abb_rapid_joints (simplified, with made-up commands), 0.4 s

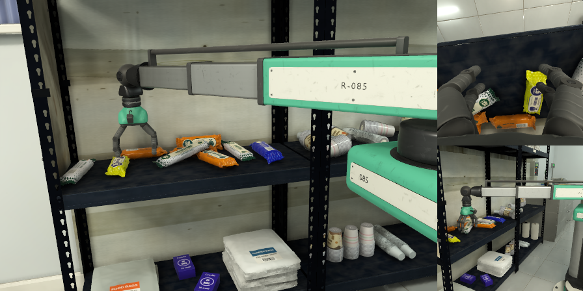R joints 57 207 203 0 -90 -52, 529 -751 101, 0 -1 -100, 100 -9 0, 100, tips 18 -58 146, 18 57 147, -18 57 147, -18 -57 147. Torso joints 617. Camera 517 459 412, -21 -95 -25, -97 23 -4
MoveAbsJ [57.4,206.7,202.5,-0.2,-89.6,-52.3], v10, fine, tool0;
g_MoveTo 99.7;
Set_thumb [18.4,-58.3,146.4];
Set_index [18.4,57.5,146.7];
Set_middle [-18.4,57.5,146.7];
Set_ring [-18.4,-57.4,146.6];
Set_torso [617.3];

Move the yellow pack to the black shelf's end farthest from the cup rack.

MoveAbsJ [57.4,175.1,171.0,-0.2,-89.8,-52.2], v400, fine, tool0;
g_MoveTo 99.9;
Set_thumb [18.4,-58.0,146.1];
Set_index [18.4,57.7,146.6];
Set_middle [-18.4,57.7,146.6];
Set_ring [-18.4,-58.1,146.5];
